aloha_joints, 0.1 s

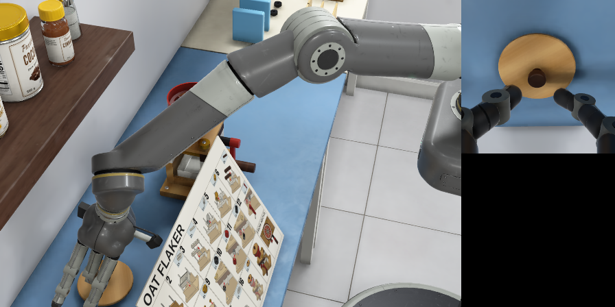R joints -35 69 6 55 -32 53 -56, 698 452 80, 25 2 -97, -2 100 1, 36, tips 0 -31 176, 30 125 157, 0 28 178, -30 123 159. Torso joints 906. Base. Camera 159 1089 1098, 28 -68 -67, -93 -38 -1
[-0.617, 1.205, 0.100, 0.959, -0.566, 0.923, -0.986, 0.24, 0.000, -0.031, 0.176, 0.030, 0.125, 0.157, 0.000, 0.028, 0.178, -0.030, 0.123, 0.159, 0.906, 0.000, 0.000, 0.000]

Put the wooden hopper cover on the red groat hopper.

[-0.616, 1.222, 0.107, 0.954, -0.581, 0.895, -1.032, 0.24, 0.000, -0.031, 0.175, 0.030, 0.125, 0.157, 0.000, 0.028, 0.178, -0.030, 0.125, 0.156, 0.907, 0.000, 0.000, 0.000]
